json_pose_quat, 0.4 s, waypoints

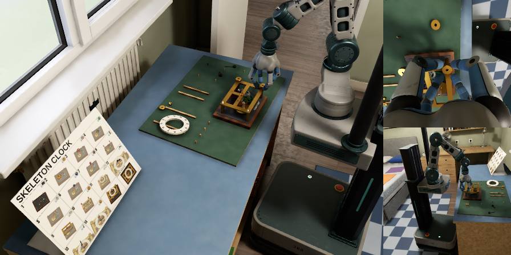R 377 -58 112, 0 0 -100, -68 74 0, 31, tips 0 -25 157, 25 0 158, 0 25 157, -26 0 157. Base. Camera -13 1253 1139, 35 -62 -70, -87 -49 0
{"arm": {"position": [0.377, -0.058, 0.112], "rotation": [0.002, 0.363, -0.932, -0.001], "gripper": 0.031, "thumb": [0.000, -0.025, 0.157], "index": [0.025, 0.000, 0.158], "middle": [0.000, 0.025, 0.157], "ring": [-0.026, 0.000, 0.157]}, "base": [0.000, 0.000, 0.000]}

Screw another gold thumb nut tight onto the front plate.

{"arm": {"position": [0.376, -0.058, 0.112], "rotation": [0.000, 0.673, -0.739, -0.001], "thumb": [0.000, -0.024, 0.157]}}
